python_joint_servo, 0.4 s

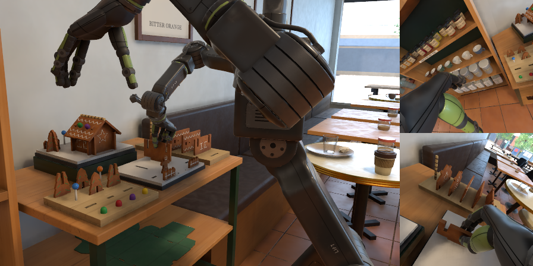R joints 99 34 -127 107 -103 95 9, 434 -277 892, 24 -9 -97, -35 -94 0, 4, tips 15 37 124, 24 55 125, 6 56 125, -10 42 56, -22 41 51. L joints 98 100 -55 127 98 -93 28, 307 400 1187, 0 0 -100, -100 0 0, 96, tips 15 12 123, 21 -106 124, 4 -106 125, -13 -107 122, -28 -104 102. Torso joints 446. Base. Camera 11 958 1236, 20 -95 -22, -98 -21 2
right.servo_j([1.733, 0.591, -2.224, 1.868, -1.791, 1.664, 0.165])
right.gripper.move(0.004)
right.move_thumb(0.015, 0.037, 0.124)
right.move_index(0.024, 0.055, 0.125)
right.move_middle(0.006, 0.056, 0.125)
right.move_ring(-0.010, 0.042, 0.056)
right.move_little(-0.022, 0.041, 0.051)
left.servo_j([1.713, 1.754, -0.951, 2.212, 1.715, -1.617, 0.490])
left.gripper.move(0.096)
left.move_thumb(0.015, 0.012, 0.123)
left.move_index(0.021, -0.106, 0.124)
left.move_middle(0.004, -0.106, 0.125)
left.move_ring(-0.013, -0.107, 0.122)
left.move_little(-0.028, -0.104, 0.102)
torso.move(0.446)
base.move(0.000, 0.000, 0.000)

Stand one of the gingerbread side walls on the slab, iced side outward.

right.servo_j([1.711, 0.583, -2.229, 1.856, -1.805, 1.652, 0.174])
right.gripper.move(0.000)
right.move_thumb(0.016, 0.047, 0.121)
right.move_index(0.023, 0.051, 0.124)
right.move_middle(0.006, 0.051, 0.123)
right.move_ring(-0.010, 0.041, 0.057)
right.move_little(-0.021, 0.040, 0.052)
